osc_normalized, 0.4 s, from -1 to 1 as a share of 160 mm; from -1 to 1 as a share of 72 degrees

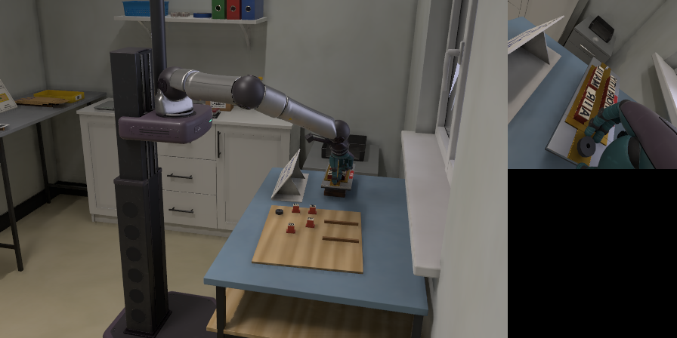R 619 125 81, 1 -1 -100, 7 100 -1, 35, tips 15 21 124, 24 72 125, 6 70 125, -10 41 65, -21 39 59. Base. Camera 751 -1660 750, -22 91 -34, 97 24 1

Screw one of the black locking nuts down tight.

[0.001, 0.007, 0.000, -0.002, 0.003, 0.604, 0.26, 0.000, 0.000, 0.000, 0.000, 0.000, 0.000, 0.000, 0.000, 0.000, 0.000, 0.000, 0.000, 0.000, 0.000, 0.000, 0.000, 0.000, 0.000]
